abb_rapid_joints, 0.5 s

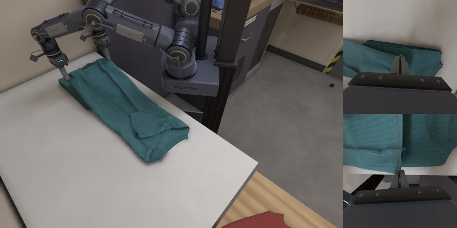R joints -17 61 11 77 -23 59 -15, 493 32 114, -15 9 -98, 81 -56 -17, 4. L joints -3 69 -9 42 -18 79 -120, 638 235 113, -14 11 -98, 80 -57 -18, 3. Torso joints 571. Base. Camera -8 965 756, 9 -65 -75, -99 -14 0
T_ROB_R: MoveAbsJ [-17.3,60.6,10.8,77.1,-22.6,58.7,-15.4], vmax, fine, tool0;
T_ROB_R: g_MoveTo 3.6;
T_ROB_L: MoveAbsJ [-2.6,68.8,-8.8,41.7,-18.4,78.6,-119.7], vmax, fine, tool0;
T_ROB_L: g_MoveTo 3.1;
Set_torso [571.4];
Set_base [0.0,0.0,0.0];

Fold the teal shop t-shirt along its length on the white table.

T_ROB_R: MoveAbsJ [-18.6,61.5,11.1,76.3,-22.8,59.2,-15.4], vmax, fine, tool0;
T_ROB_R: g_MoveTo 0.3;
T_ROB_L: MoveAbsJ [-1.4,66.4,-9.0,45.5,-18.4,76.8,-119.4], vmax, fine, tool0;
T_ROB_L: g_MoveTo 1.5;
Set_base [1.3,2.3,-1.4];
